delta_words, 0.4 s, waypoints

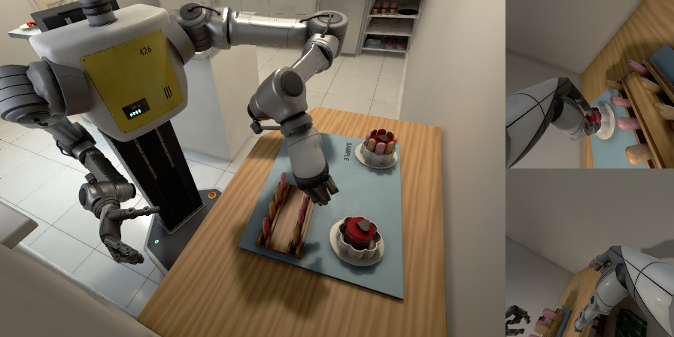R -310 514 311, 99 -4 -12, -11 6 -99, 104, tips 9 -10 133, 25 112 135, 7 113 135, -11 113 131. L 111 443 335, 47 88 -2, 3 1 100, 6, tips 16 -34 134, 17 -66 136, 7 -47 80, -11 -43 71. Base. Camera 1420, -7 72 69, 100 9 0

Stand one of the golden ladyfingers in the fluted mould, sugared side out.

R right 0t500500500 L left 38 away 21 ccw 26 open 3t500502501i499498500m500500501r500500500 B500500500
